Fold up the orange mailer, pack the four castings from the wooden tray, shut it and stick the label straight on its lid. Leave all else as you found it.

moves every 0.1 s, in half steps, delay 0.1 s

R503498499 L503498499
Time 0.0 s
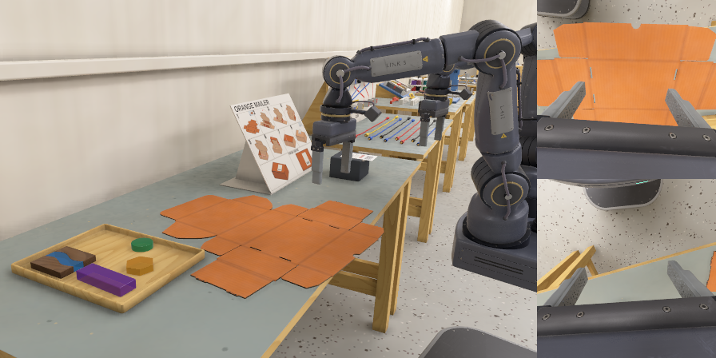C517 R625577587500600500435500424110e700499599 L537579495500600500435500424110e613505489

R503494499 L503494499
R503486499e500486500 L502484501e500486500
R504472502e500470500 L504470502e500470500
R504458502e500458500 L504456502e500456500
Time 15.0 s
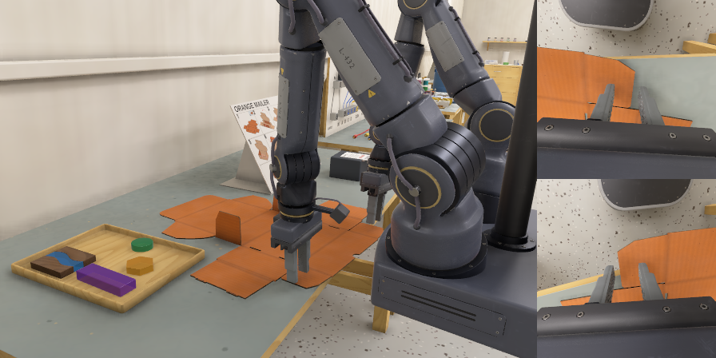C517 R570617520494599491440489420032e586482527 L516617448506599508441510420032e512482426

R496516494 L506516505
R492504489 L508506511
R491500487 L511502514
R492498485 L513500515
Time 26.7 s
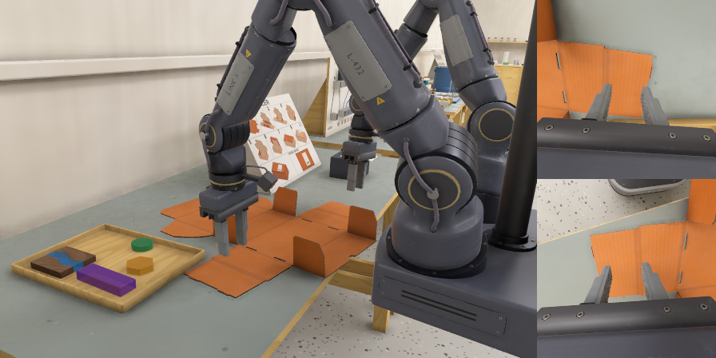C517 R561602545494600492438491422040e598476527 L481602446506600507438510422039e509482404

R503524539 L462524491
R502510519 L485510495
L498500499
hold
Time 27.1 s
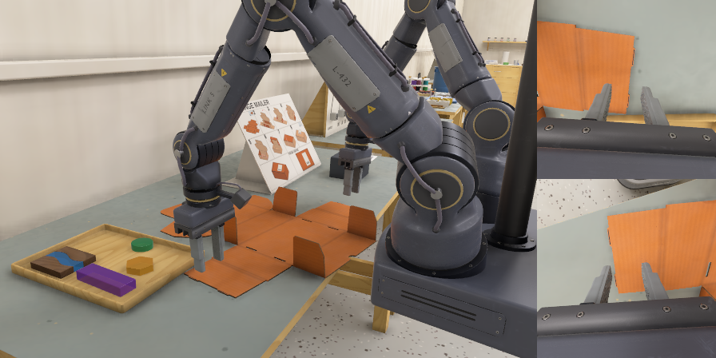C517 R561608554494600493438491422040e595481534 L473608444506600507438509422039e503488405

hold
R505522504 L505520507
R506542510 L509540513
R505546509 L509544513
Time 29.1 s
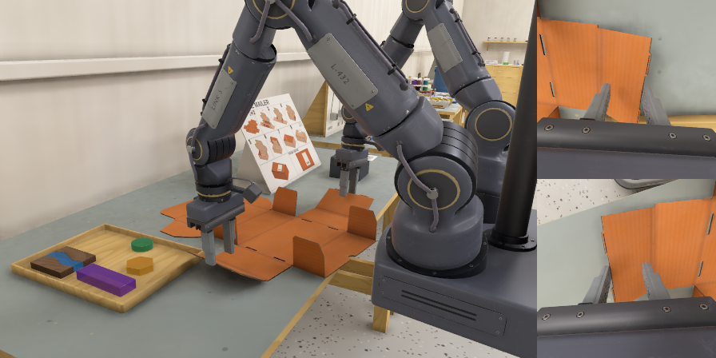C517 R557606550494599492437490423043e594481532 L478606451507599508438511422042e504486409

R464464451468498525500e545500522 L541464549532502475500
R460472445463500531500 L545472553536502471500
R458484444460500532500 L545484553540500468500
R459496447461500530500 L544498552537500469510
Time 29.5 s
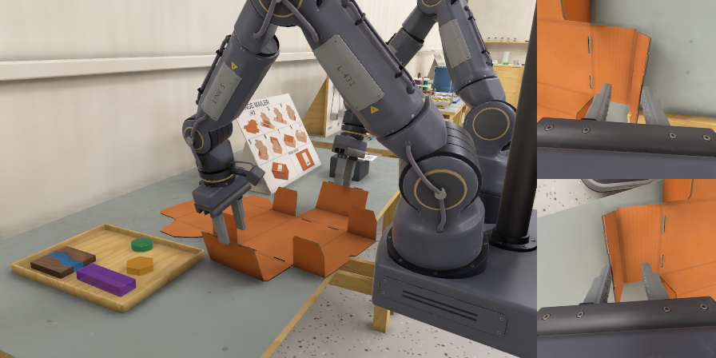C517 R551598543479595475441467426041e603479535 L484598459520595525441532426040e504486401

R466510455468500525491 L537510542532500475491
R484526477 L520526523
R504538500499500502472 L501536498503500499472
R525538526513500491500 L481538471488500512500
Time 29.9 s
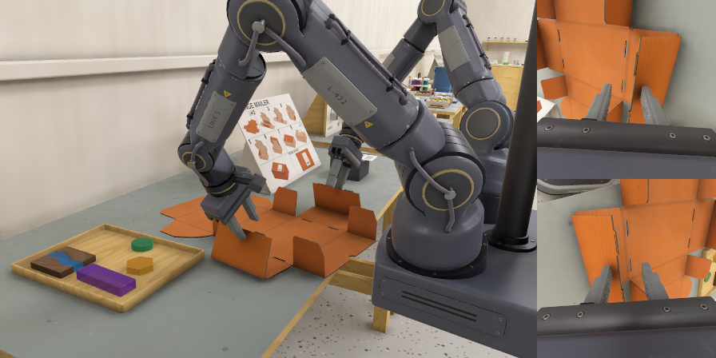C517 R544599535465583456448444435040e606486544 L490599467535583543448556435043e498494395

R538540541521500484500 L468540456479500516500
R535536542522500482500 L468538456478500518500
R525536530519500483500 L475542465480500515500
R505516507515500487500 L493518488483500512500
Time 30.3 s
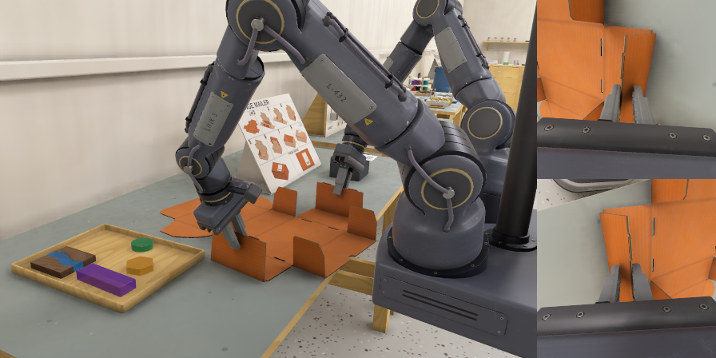C517 R551607542474591468443459429013e600487543 L485607460525591532443541429014e497494400

R496480494514500489500 L505482504488500512500
R494464486512500493500 L513462511490500511500
R496474489 L510476507
L505492504496500503500
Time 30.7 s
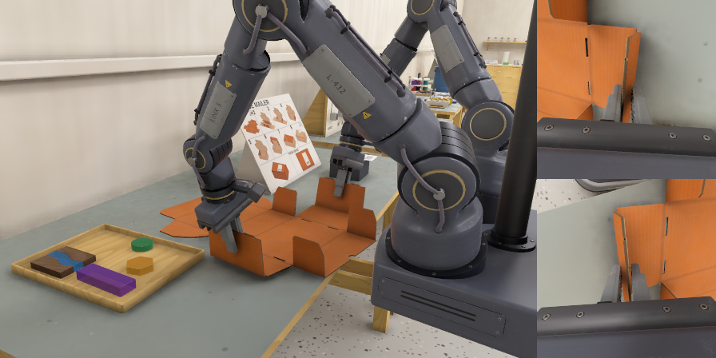C517 R550605542480595476441469426013e598482537 L485605460520595525441532426012e501489404

L502500501
R500500500500500500497
R501500498500500500496
R501500498500500500509
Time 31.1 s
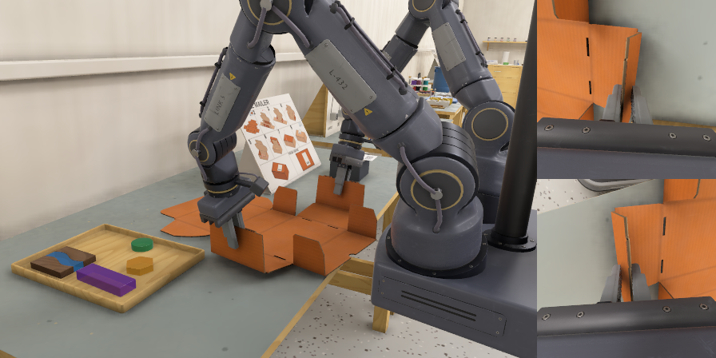C517 R550604541481595477440470426013e598482535 L485604461518596523440529425012e502488405

hold
R503498499500500500500 L503498499500500500500
hold
hold
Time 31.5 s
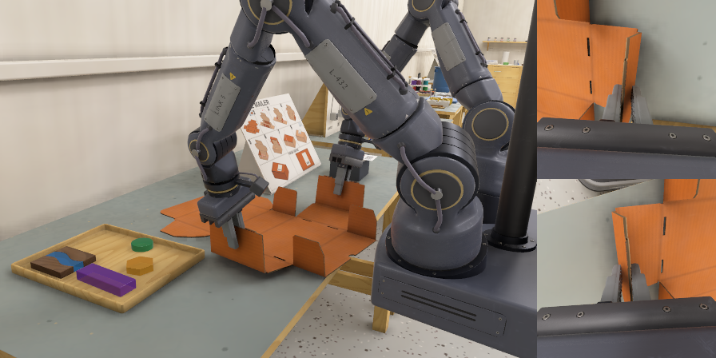C517 R550604541481596477440471425012e597482535 L485604461518596523440529425012e502488405

hold
hold
R493484492504500497500 L507484508496500503500
R485466481508500493500 L514466518492500507500
R475448468514500489500 L525448530487500514500
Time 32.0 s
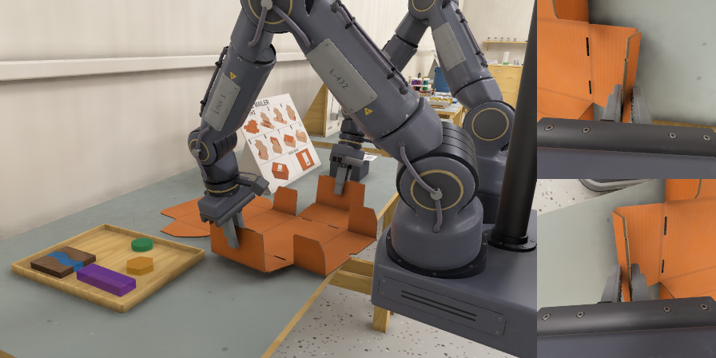C517 R549603541483596479440473425014e597479531 L486603461517596521440527425014e505486407

R468440456518500486500 L536440540484500515500
R460440445518500486500 L544440550482500514500
R457452446514500489535 L544452552486500511535
R481482475504500495500 L520482523494500504500
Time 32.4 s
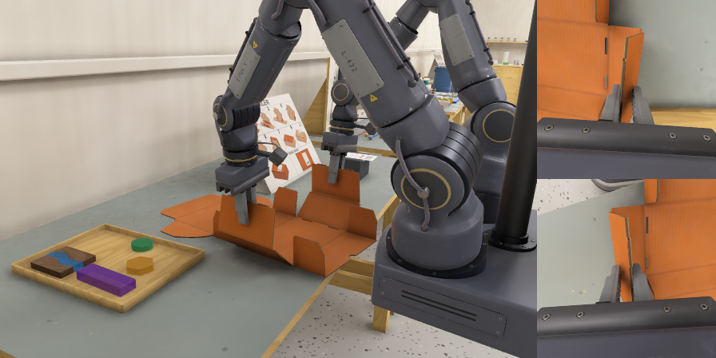C517 R544593534491599489438486423015e594474519 L491593468508599511438514423014e513479413

R515512519496500503500 L486512482504500497500
R540518550493500505500 L462518450507500495500
R548502557 L455502442
R538468541500500500500 L465466452500500500500
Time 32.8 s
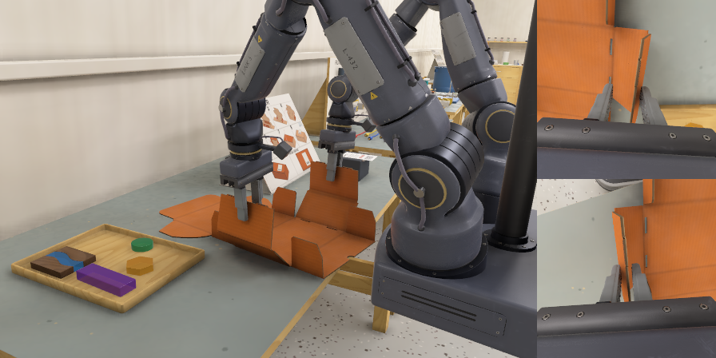C517 R545592535492599490438488423021e595474519 L490592467508599510438512423043e514479413

R523440522504500497500 L482440473496500503500
R506436505506500496500 L496436494496500505500
R500448500504500495500 L504448502496500505500
R497472496 L505472504496500503500
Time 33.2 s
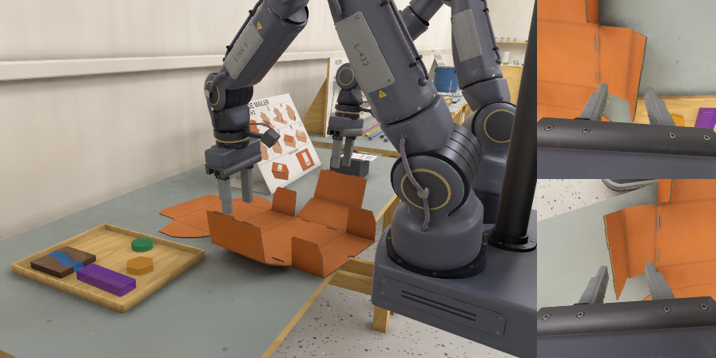C517 R550582541493599492438490422050e605470517 L485582461506599508438510422050e519475406

R499488497501500498500 L504488502
hold
hold
R508500484499486502460 L507500508502516501540
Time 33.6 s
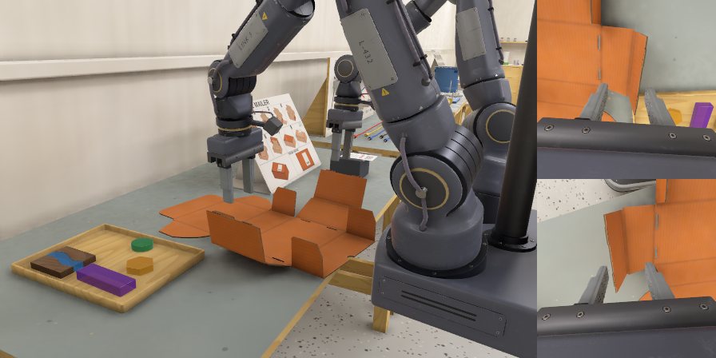C517 R549580541495600493438491422050e605470517 L486580461505600507438509422050e520475406

R515502469498472504460 L514500518504536502540
R522504455496458505460 L521502526506554505540
R528506447496450505500 L525502530508562506540
R529506441496444505500 L527502531508566506540
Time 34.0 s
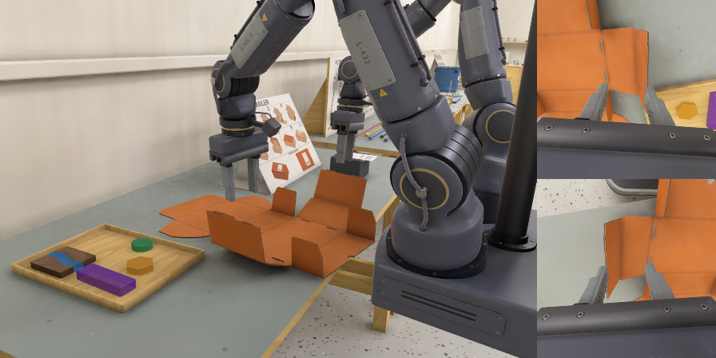C517 R552580535494599490452489413049e608469517 L488580464506599508422510438055e519475406

R530506439496442505465 L528502534509568504531
R530506439493442505500 L526504533509570504500
R531506440493442505500 L526504533508570506500
R531506440494442504500 L527502531508568506500
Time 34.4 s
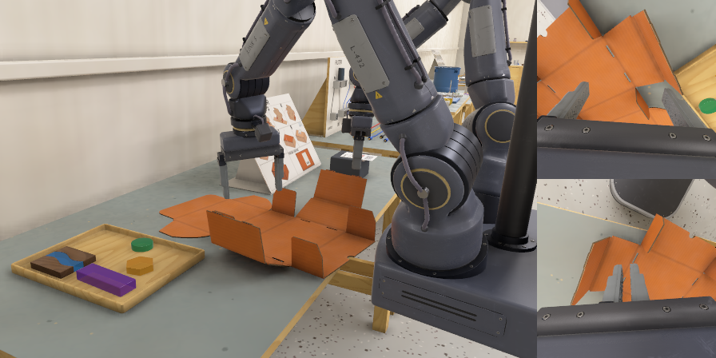C517 R558582522496599484496484401010e615469517 L494581472507599512401508488100e516477408

R532506438496442505500 L529502532508568506500
R531504440495442506500 L528504534508568506500
R531504440493442505500 L531510537509568504500
R531506440494440504500 L544530552510562503500
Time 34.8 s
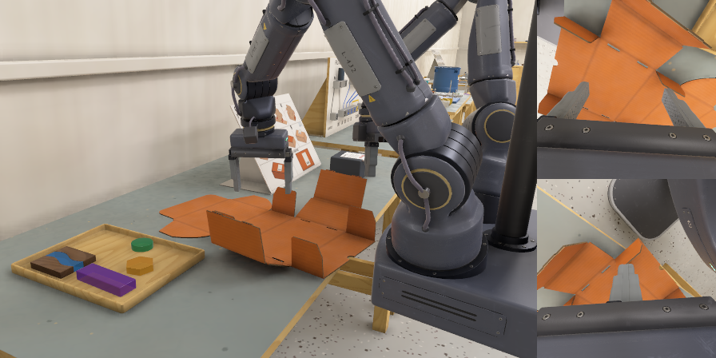C517 R563583511499598480531481407000e617468517 L498581478508599513405504530100e513479409

R531510440494442504500 L557556570511550501500
R528528447496448505500 L566576579510530498500
R525550452496454505500 L568590580508512497500
R515570469496470503500e417516511 L554598564506502496500
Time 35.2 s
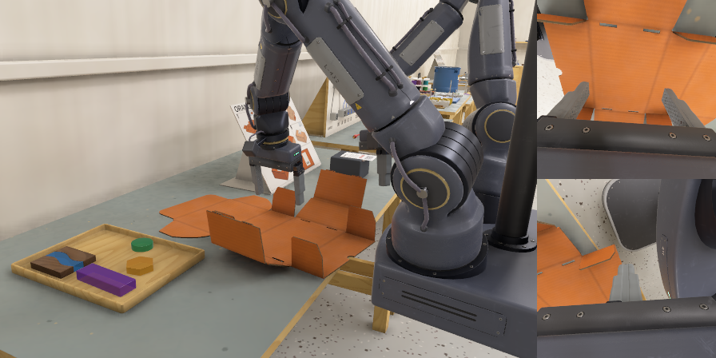C517 R570586499505597477566480428000e616468517 L509592491513598516422500562100e506486421

R507582486497486501500e397526515 L540598546
R502586496 L520586523503498499500
R497578501 L507572508
R489554510 L501554498
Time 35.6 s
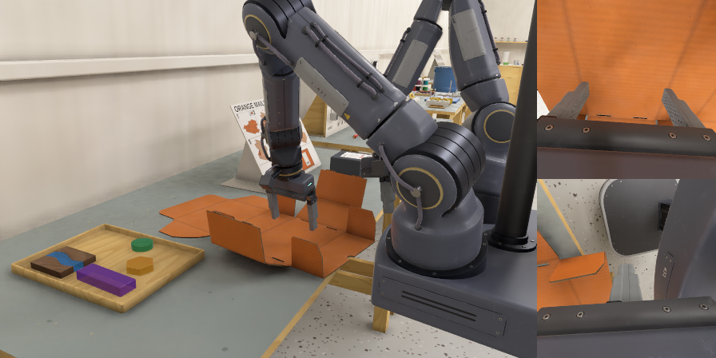C517 R571602495508597476576479439000e597473520 L517611502515597518423500563100e502496438

R481528515 L501540498
R484508515501500503500 L501520498
R489496510
R489488508501500503500
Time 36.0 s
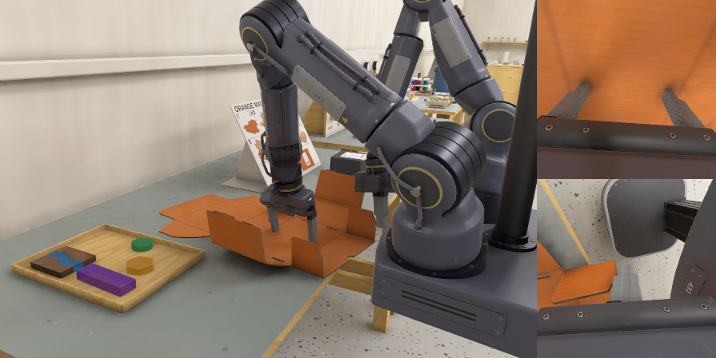C517 R568609498507597476576480439000e588479523 L517618502515597519422500563100e501500442

R489480508503500504500
R485472513505500504500
R479466516505500504500
R471464524504500506500
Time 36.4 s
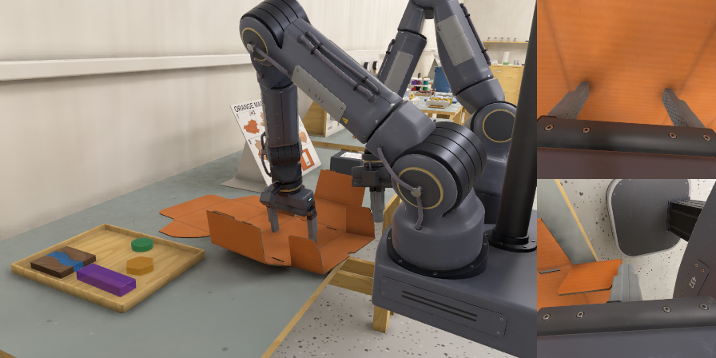C517 R566605500505597478577482438000e593476522 L517618502515597519422500563100e501500442

R465466527505500507500
R459472534505500507500
R454476535506500510500
R450486538506502510500
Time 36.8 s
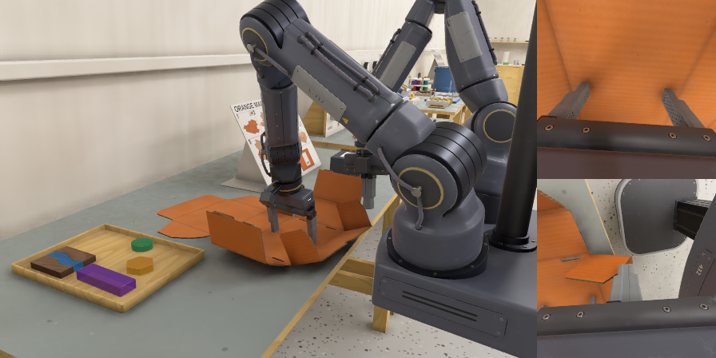C517 R560600504503598481577486438000e597474521 L517618502515597519422500562099e501501442

R450494540506502510500
R453504537507500508500
R459510534505500507500
R468516529506500505500
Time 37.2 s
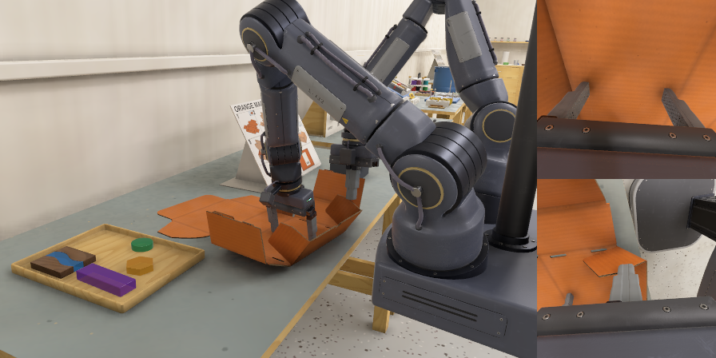C517 R551597512497599484578493438000e597474522 L517618502515597519422500562099e501501442

R475518524505500504500
R488516512
R496512505 L502508496
R503510499 L498480495
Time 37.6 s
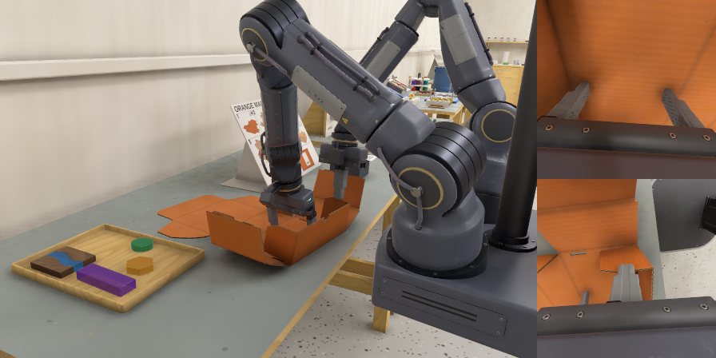C517 R545598517493599487578497438000e594476523 L517618502515597519422500562099e501500442

L495444491
L493410492499500502500
L493396488496500503500
L497400483496500503500
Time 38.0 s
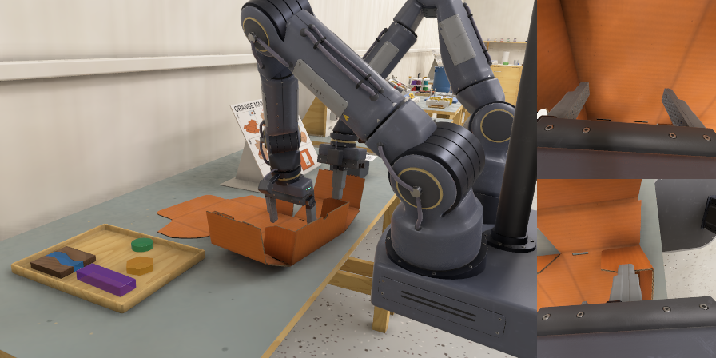C517 R544599517493599487578497438000e593476523 L516609501515597519422500562100e502495436

L504412473
L519444456
L531482441497500501500
L524532450
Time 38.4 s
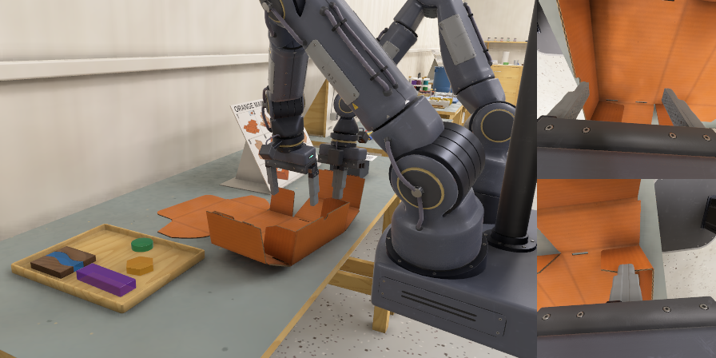C517 R544599517493599487578497438000e593476523 L518591494513598517422500562100e509483423

L509566469498500499500
L495588487
L489592495499500497500
L488578501497500496500
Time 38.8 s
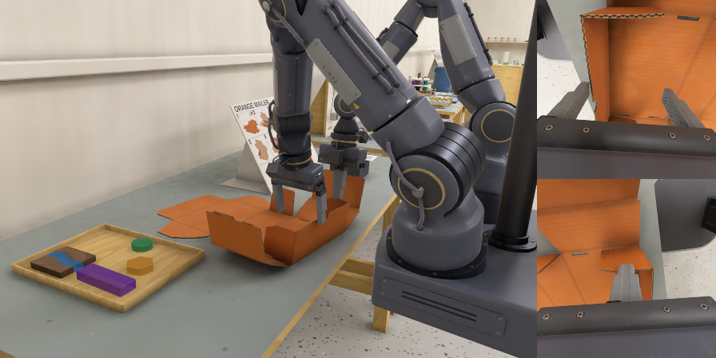C517 R544599517493599487578497438000e593476523 L519602488514598516422501562100e506487426

L490560502497500496500
L492548503497500496500
L496540500497500496500
L496524500
